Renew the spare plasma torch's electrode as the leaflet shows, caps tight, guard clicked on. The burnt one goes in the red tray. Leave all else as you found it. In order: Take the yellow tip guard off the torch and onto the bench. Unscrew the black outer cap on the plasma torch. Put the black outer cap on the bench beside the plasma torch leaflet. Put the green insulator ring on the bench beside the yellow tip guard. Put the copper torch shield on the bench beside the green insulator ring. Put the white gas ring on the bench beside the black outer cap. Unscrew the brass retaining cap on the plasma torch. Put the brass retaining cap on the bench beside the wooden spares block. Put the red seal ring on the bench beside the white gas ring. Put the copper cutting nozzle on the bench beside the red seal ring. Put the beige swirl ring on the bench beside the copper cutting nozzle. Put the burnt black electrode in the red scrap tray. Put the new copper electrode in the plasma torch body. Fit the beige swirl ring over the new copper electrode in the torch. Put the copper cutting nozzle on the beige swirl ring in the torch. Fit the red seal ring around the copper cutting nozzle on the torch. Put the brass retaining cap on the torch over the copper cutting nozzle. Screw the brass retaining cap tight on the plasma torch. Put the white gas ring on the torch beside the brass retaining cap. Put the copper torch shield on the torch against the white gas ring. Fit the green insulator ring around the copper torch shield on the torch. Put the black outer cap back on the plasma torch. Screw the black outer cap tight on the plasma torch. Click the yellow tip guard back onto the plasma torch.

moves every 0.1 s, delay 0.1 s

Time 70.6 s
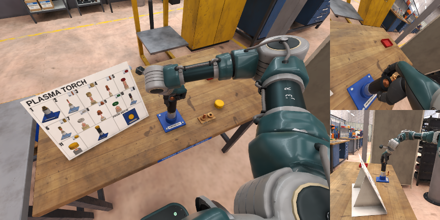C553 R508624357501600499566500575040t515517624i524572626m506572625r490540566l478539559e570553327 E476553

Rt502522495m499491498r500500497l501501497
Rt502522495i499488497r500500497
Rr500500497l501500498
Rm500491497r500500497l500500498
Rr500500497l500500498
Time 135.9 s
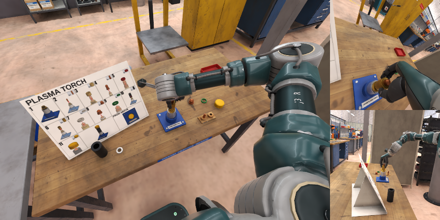C553 R508629357501600499517501599025t514526624i524565626m506567625r490540559l479540553e584554320 E476553

R500499498500448501500
R500500498500450500500m500493498r499501499l500501499
R500500498500456500500
R500500498499462501500
R500500499499466501500r500501499
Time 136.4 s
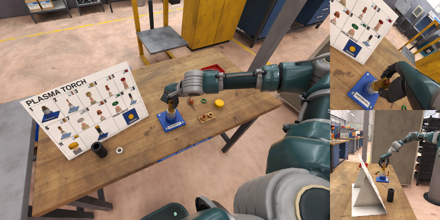C553 R508629357501600500436501577025t515526624i524565626m506567625r490542557l478542551e596552310 E476553

R500500499499468500500
R500500499500470500500e495491503
R499500499500470500500
R500500499500469500500
R500500498500465500500
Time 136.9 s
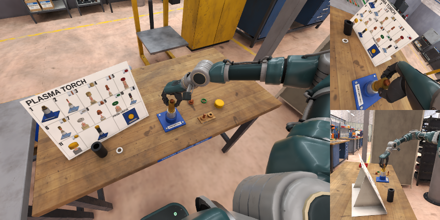C553 R508629357501600500405501532025t516526624i524565626m506566625r490543556l478542551e595550311 E476553

R499500498500462500500
R499500498499458500500
R499500498499452500500
R499500498499447500500
R499499498499445500500e458508526
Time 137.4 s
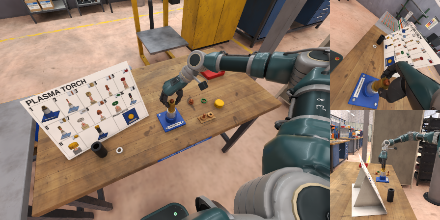C553 R508629357500600500405500469025t516526624i524565626m506566625r490543556l478542551e587554317 E476553

R499499498499445499500
R499499498500446499500e455503522
R499499498500446499500
R499499498500445499500e456498516
R499499498499445499500
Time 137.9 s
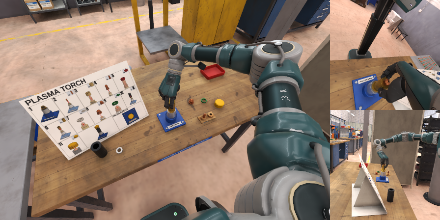C553 R508628357499600500480500402025t516526624i524565626m506566625r490543556l478542551e563555330 E476553

R499499498500446499500t499517495
R499499498500457499500e476496506
R499499498500477498500
hold
hold
